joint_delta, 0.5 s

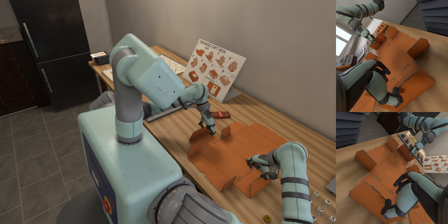R joints 44 39 -25 101 108 -108 -5, 471 -149 64, 4 -11 -99, 8 99 -11, 25, tips 13 15 89, 13 69 91, 5 37 63. L joints 43 36 -21 100 108 -113 -5, 474 148 64, 4 11 -99, -7 99 11, 25, tips 13 -15 89, 13 -69 91, 5 -37 63. Torso joints 260. Base. Camera -104 -369 757, 45 66 -61, 82 -57 0

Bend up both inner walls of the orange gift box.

R417436589463522588364507t500492501i500500500m500500500 L423434588462524585362506t500507501i500500500m500500500 B500500500
